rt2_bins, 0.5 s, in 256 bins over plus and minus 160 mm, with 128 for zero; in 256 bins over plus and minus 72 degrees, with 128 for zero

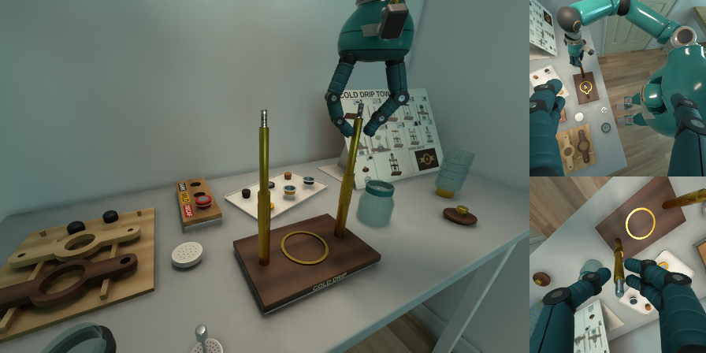R 503 -204 990, 0 0 -100, 30 95 0, 16, tips 0 -17 145, 12 16 146, -12 17 147. L 380 85 1381, -16 -67 -72, -98 5 17, 126, tips 0 75 145, 12 -74 147, -12 -74 147. Base. Head -9 24. Camera 199 -14 1052, 90 -14 -41, -15 -99 0

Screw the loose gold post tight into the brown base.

0 131 129 128 128 127 232 223 128 128 128 128 128 128 128 128 128 128 128 128 128 128 128 0 128 128 128 128 128 128 128 128 128 128 128 128 128 128
